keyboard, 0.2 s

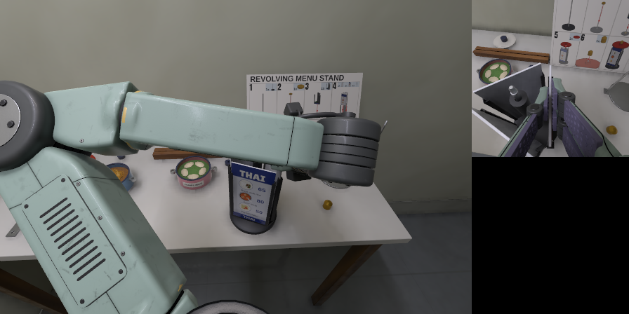R 89 319 366, -13 65 74, 98 0 18, 2. Base. Camera 550, 0 67 74, 100 0 0

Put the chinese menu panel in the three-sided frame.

> f4 s1 x2
